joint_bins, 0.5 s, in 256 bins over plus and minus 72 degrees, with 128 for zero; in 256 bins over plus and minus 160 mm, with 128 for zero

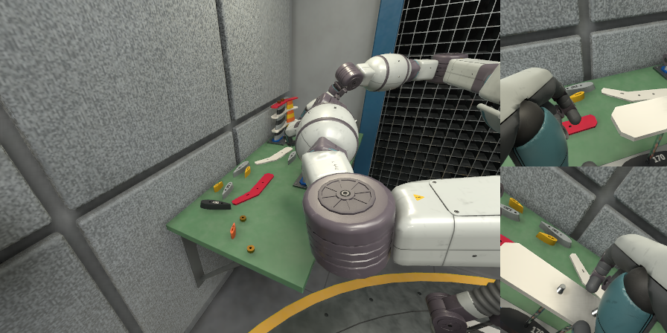R joints 130 92 -103 123 63 -67 50, 604 -502 1047, 0 -1 -100, 97 -23 0, 27, tips 24 26 135, 25 90 136, 8 56 78. L joints 106 10 -84 102 48 -65 91, 649 -327 1033, -11 -44 -89, -97 25 0, 36, tips 23 -19 141, 23 -97 142, 8 -54 93. Torso joints 455. Base. Camera 587 525 1422, 28 -83 -49, -96 -28 -8

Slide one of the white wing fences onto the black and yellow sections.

127 128 127 128 127 129 129 24 128 128 128 128 128 128 128 128 128 128 128 128 128 128 128 128 78 128 128 128 128 128 128 128 128 128 128 128 128 128
